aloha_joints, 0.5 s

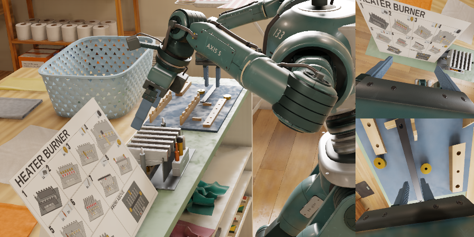R joints 74 86 -93 82 95 -72 -88, 374 -569 40, 1 5 -100, 99 -12 0, 30. L joints 0 101 27 129 97 -81 40, 386 336 313, 47 -3 -88, -7 -100 -1, 110. Torso joints 379. Base. Camera 88 1441 792, 19 -90 -40, -98 -18 -5
[-0.004, 1.760, 0.465, 2.247, 1.700, -1.421, 0.690, 1.00, 1.295, 1.498, -1.617, 1.425, 1.651, -1.248, -1.542, 0.27, 0.379, 0.000, 0.000, 0.000]

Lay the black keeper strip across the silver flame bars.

[-0.004, 1.760, 0.465, 2.247, 1.700, -1.422, 0.690, 1.00, 1.266, 1.473, -1.628, 1.388, 1.668, -1.216, -1.560, 0.27, 0.379, 0.000, 0.000, 0.000]
